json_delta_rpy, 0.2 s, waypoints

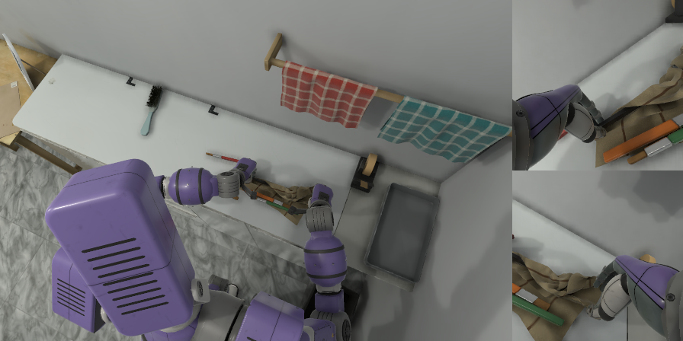R 473 -167 853, 0 14 -99, 100 -1 -1, 35, tips 15 22 124, 21 72 125, 4 72 125, -13 72 122. L 482 78 826, 0 0 -100, -100 -4 0, 5, tips 15 -34 125, 21 -55 126, 4 -55 126, -13 -48 122. Base. Camera 144 -190 1965, 30 21 -93, 39 -92 -8

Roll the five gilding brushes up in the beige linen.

{"right": {"position": {"x": -17.3, "y": -7.7, "z": 17.7}, "rotation": {"roll": 1.3, "pitch": -4.1, "yaw": -0.1}, "thumb": {"thumb_x": 0.1, "thumb_y": -0.6, "thumb_z": 0.0}, "index": {"index_x": -0.3, "index_y": -0.6, "index_z": -0.3}, "middle": {"middle_x": 0.1, "middle_y": 0.2, "middle_z": 0.0}, "ring": {"ring_x": 0.0, "ring_y": 0.6, "ring_z": 0.0}}, "left": {"position": {"x": 11.8, "y": -1.8, "z": 9.4}, "grip": 0.00, "thumb": {"thumb_x": 2.0, "thumb_y": -20.1, "thumb_z": -7.0}, "index": {"index_x": -1.1, "index_y": 13.0, "index_z": -4.9}, "middle": {"middle_x": 0.0, "middle_y": 6.0, "middle_z": -3.0}, "ring": {"ring_x": 0.0, "ring_y": 0.1, "ring_z": 0.0}}}
